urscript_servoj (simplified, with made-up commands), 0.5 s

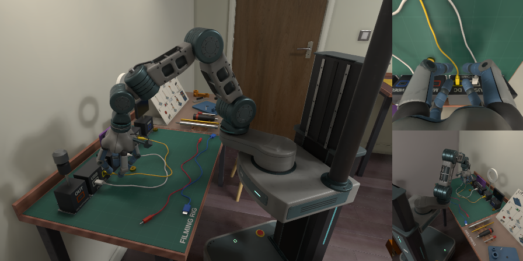R joints 55 -62 23 102 11 45 -13, 588 -135 872, 17 -11 -98, 97 21 15, 36, tips 0 -28 157, 28 0 158, 0 28 158, -28 0 157. Torso joints 522. Base. Camera 551 588 1361, -29 -84 -46, -95 32 0
servoj([0.9669, -1.0829, 0.3987, 1.7805, 0.1880, 0.7931, -0.2312])
rq_move(197)
set_thumb([0.000, -0.028, 0.157])
set_index([0.028, 0.000, 0.158])
set_middle([0.000, 0.028, 0.158])
set_ring([-0.028, 0.000, 0.157])
set_torso([0.522])
set_base([0.000, 0.000, 0.0000])

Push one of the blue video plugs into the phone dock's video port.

servoj([0.9603, -1.0684, 0.3950, 1.7641, 0.1724, 0.8376, -0.2354])
set_thumb([0.000, -0.029, 0.158])
set_index([0.029, 0.000, 0.158])
set_middle([0.000, 0.029, 0.158])
set_ring([-0.029, 0.000, 0.157])
set_base([0.000, 0.000, -0.0001])
